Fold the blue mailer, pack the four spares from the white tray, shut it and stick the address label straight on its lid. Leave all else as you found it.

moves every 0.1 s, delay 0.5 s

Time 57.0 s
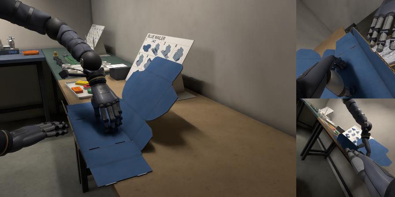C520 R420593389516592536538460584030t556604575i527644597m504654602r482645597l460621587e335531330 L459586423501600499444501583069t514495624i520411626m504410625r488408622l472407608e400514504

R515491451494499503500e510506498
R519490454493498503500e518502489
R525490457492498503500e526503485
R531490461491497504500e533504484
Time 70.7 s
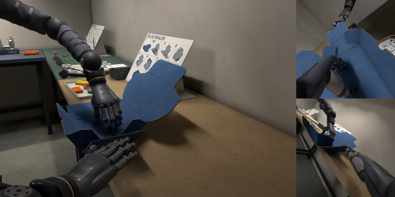C520 R474584347524584549537446575029t556604575i527640601m505654602r482645598l460623585e382544324 L459586423501600499444501583070t514495624i521410626m504411625r488408622l473408608e400514504

Rt441413531i497481510m500466513r504475516l510485514
Rt445443513m500478506r502483509l508488511
Rt466470499m500491502r501488504l504493506
Rt488489497l502495503
Rt497491497i500498501l501498502
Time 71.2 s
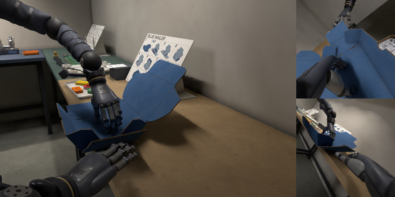C520 R474584347524584549537446575060t572547611i522615620m504628620r485630611l464619590e382544324 L459586423501600499444501583070t514495624i521410626m504411625r488408622l473408608e400514504

Rt498485494i501495502
Rt500483492i501494502l501499501
Rl500499500
Ri500499500
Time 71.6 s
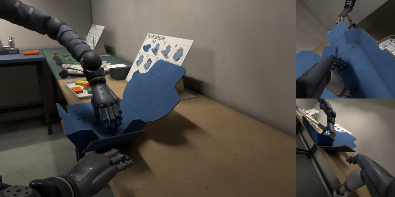C520 R474584347524584549537446575096t518489624i521606624m504607626r487609621l471606601e382544324 L459586423501600499444501583070t514495624i521410626m504411625r488408622l473408608e400514504

hold
Ri500503499
hold
hold
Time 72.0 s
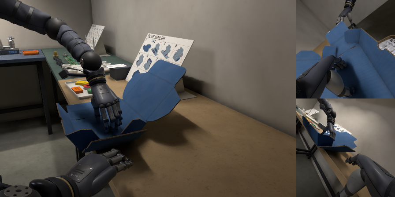C520 R474584347524584549537446575096t516472616i522600626m504607626r487607621l472604602e382544324 L459586423501600499444501583070t514495624i521410626m504411625r488408622l473408608e400514504

hold
R510497506503502507500 L494491503502496502500t501502501i500498500m500497501r500499500l500499500e502490506
R519494512505504514500 L488475503504491504500t501508501i500492500m500492501r500493500l500494498e504480511
R523492514505505517500 L485466501505487504500t500514499i501487499m500487500r500488500l499490495
R521493514505505517500 L481469500505485505500t500514498i500487498m500487499r500490500l500491496
R520493514506505516500 L480473500505484505500r500492500l499493496
